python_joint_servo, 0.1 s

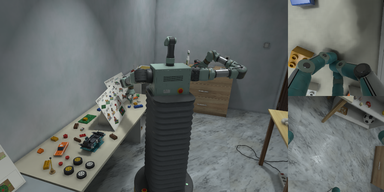R joints 88 102 -62 134 -99 85 -127, 347 -382 393, 51 30 -81, 70 -69 18, 142, tips 0 -82 147, 71 41 147, -71 41 147. L joints 64 17 -72 42 -142 94 76, 628 212 21, 0 0 -100, 16 99 0, 2, tips 0 -4 142, 11 0 148, -12 -2 148. Torso joints 429. Base. Camera -1411 493 901, 91 -19 -37, -20 -98 2
right.servo_j([1.536, 1.774, -1.083, 2.344, -1.733, 1.488, -2.223])
right.gripper.move(0.142)
right.move_thumb(0.000, -0.082, 0.147)
right.move_index(0.071, 0.041, 0.147)
right.move_middle(-0.071, 0.041, 0.147)
left.servo_j([1.123, 0.296, -1.254, 0.733, -2.479, 1.633, 1.335])
left.gripper.move(0.002)
left.move_thumb(0.000, -0.004, 0.142)
left.move_index(0.011, 0.000, 0.148)
left.move_middle(-0.012, -0.002, 0.148)
torso.move(0.429)
base.move(0.000, 0.000, 0.000)

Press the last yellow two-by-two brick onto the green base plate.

left.servo_j([1.149, 0.324, -1.275, 0.805, -2.486, 1.684, 1.342])
left.gripper.move(0.000)
left.move_thumb(0.000, 0.001, 0.145)
left.move_index(0.002, 0.000, 0.144)
left.move_middle(-0.003, -0.002, 0.144)
